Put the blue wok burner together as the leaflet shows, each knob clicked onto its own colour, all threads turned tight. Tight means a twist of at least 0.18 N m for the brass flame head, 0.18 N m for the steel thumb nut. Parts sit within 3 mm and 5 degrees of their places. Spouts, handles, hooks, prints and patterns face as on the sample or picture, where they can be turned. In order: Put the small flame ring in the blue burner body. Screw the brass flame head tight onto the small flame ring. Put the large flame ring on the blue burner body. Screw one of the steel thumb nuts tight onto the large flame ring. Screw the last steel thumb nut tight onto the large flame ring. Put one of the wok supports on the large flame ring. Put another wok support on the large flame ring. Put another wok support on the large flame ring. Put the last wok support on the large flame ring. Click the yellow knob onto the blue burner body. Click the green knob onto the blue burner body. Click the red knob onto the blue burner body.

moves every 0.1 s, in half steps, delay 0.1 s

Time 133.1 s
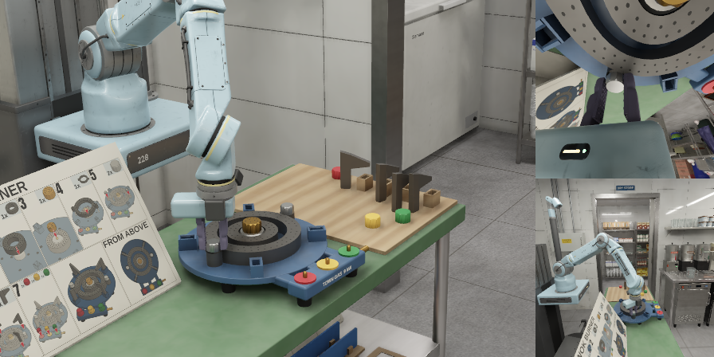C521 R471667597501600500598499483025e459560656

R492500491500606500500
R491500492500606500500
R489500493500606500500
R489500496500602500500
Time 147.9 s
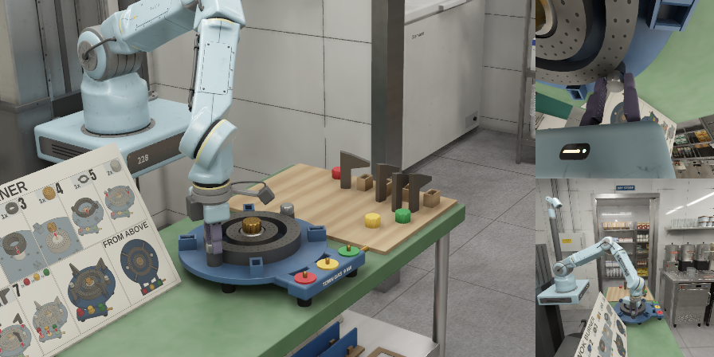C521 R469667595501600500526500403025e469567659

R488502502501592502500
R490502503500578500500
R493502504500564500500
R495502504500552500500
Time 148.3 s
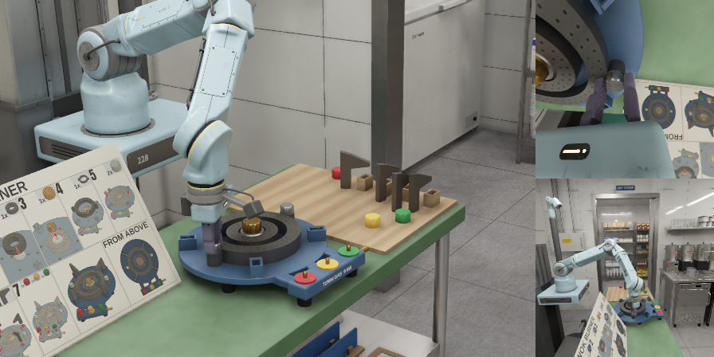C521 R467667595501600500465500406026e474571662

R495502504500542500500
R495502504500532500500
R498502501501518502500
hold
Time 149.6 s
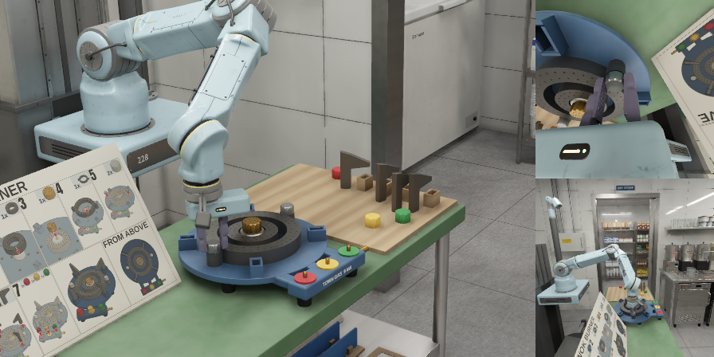C521 R464668597500600500403501476025e483580667

hold
hold
R500502500500502500510
R500502500500502500508
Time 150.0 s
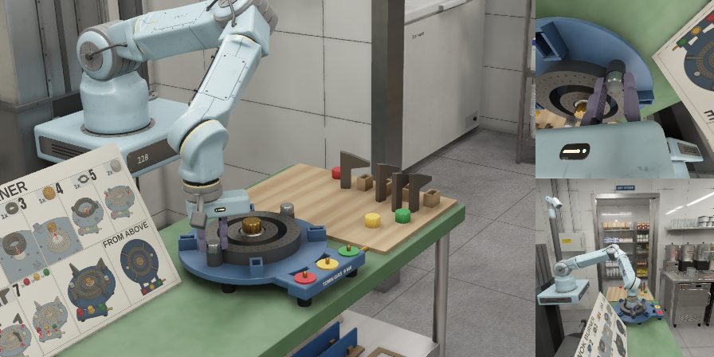C521 R464668597501600500402501479025e483581667

hold
R501500502
R501496502
R497482500
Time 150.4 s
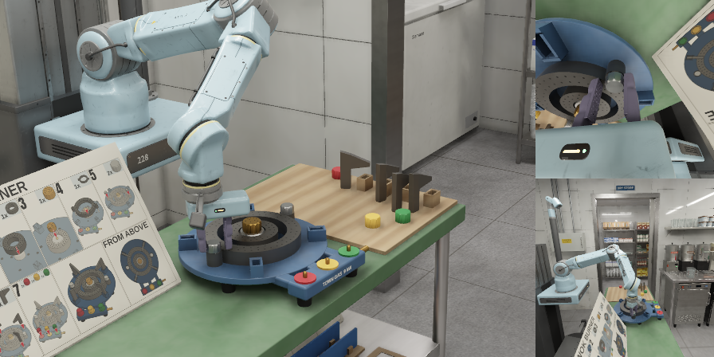C521 R464668597501600500402501480033e484581667

R500466503500496500500
R520460520500482500500
R545466540500466500500
R566474559500454500500
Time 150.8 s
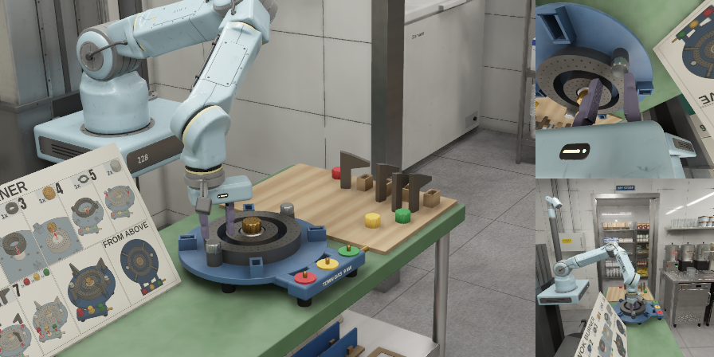C521 R467661600501600500404501472033e484576670

R577482569500446500486
R582490572501444502500
R581492573501444502500
R581494573500446500500
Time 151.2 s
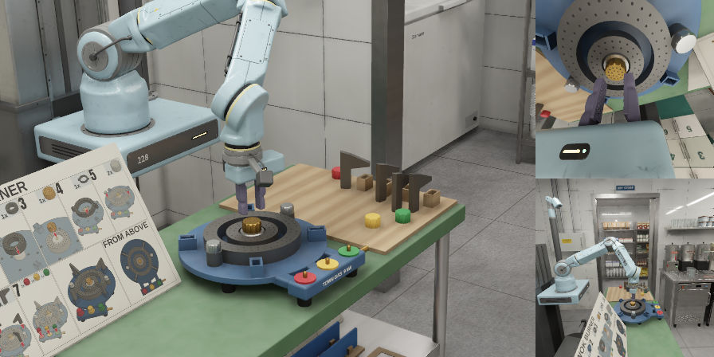C521 R484658615500600500423500436021e489567684

R585494575500444500500
R584496573500444500500
R584496573502444499500
R582498575502444499500
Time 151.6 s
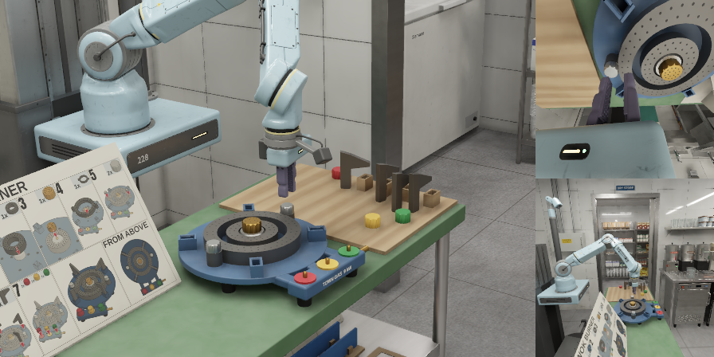C521 R502656631500600500456500410019e492562697

R581498573500446500500
R584498573500444500500
R584498573500444500500e512502548
R584500573500444500500
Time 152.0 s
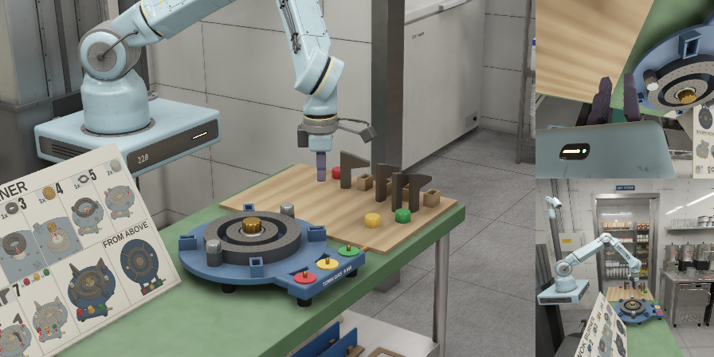C521 R520656647501600500497500400019e494559708

R584502573500444500500
R584502573500444500500
R581504573500446500500
R574504565500450500500
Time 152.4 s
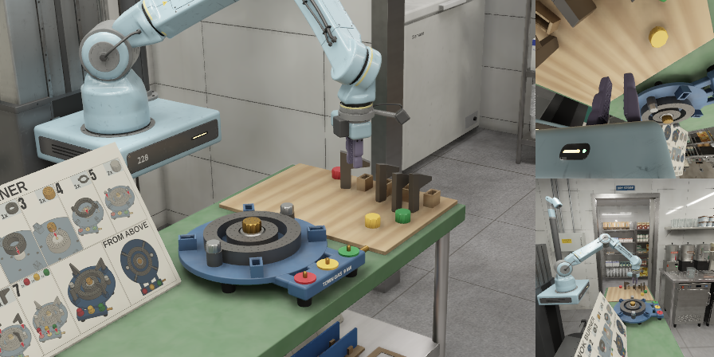C521 R537656663500600500538500408019e496561717

R566504559500454500500
R550508544502466499500
R534508531502478499500
R516504513500488500500
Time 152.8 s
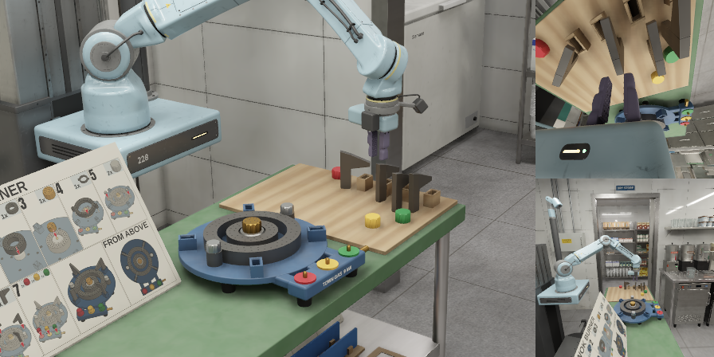C521 R550657675500600501564500423019e498564721

hold
R500500500
hold
R500504500
R500516500
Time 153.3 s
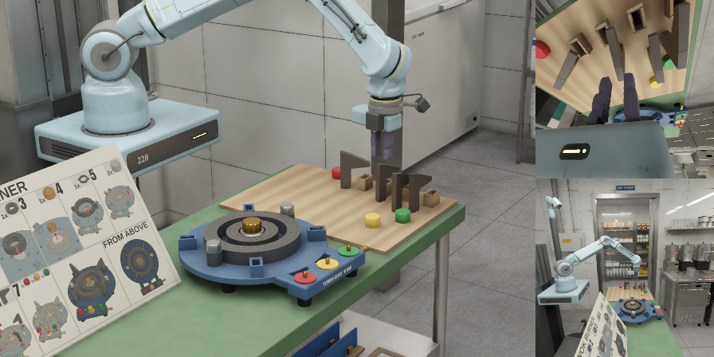C521 R551658676500600501567500425019e499565722

R500530500
R500536500
R500532500
R500524500
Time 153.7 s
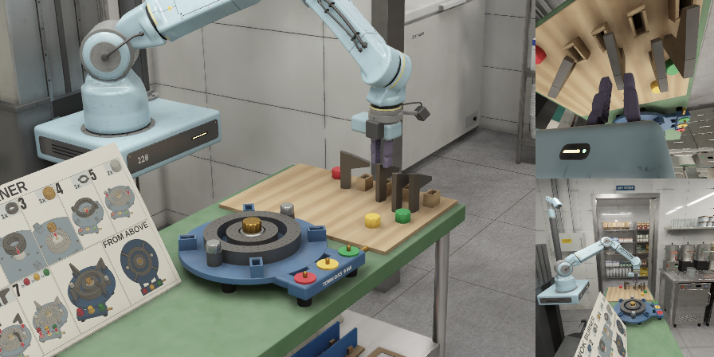C521 R551663676500600501566500425019e500568721

R500512500500500500481
R498504501
R497500503
hold
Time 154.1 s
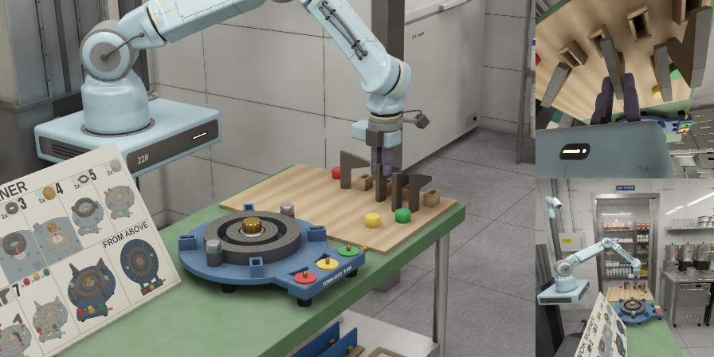C521 R551666676500600501566500425011e501570721

hold
hold
hold
hold
